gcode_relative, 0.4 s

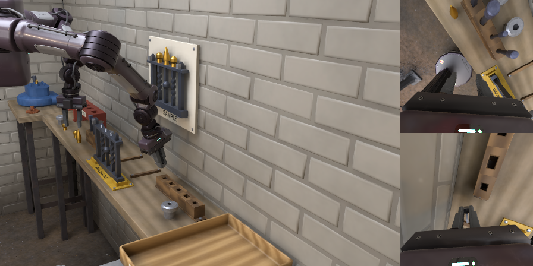R 551 -187 897, 29 8 -95, -83 -47 -29, 11. L 281 189 961, -1 0 -100, 87 -49 -1, 46. Base. Camera 160 -1477 1458, 37 88 -31, 93 -38 3

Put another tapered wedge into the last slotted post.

T1 G91 G1 X-72.4 Y-8.4 Z59.0 A3.3 B8.6 C-25.9 S0.0
T2 G91 G1 X-12.5 Y91.0 Z-29.4 A0.1 B-0.3 C27.2 S45.9
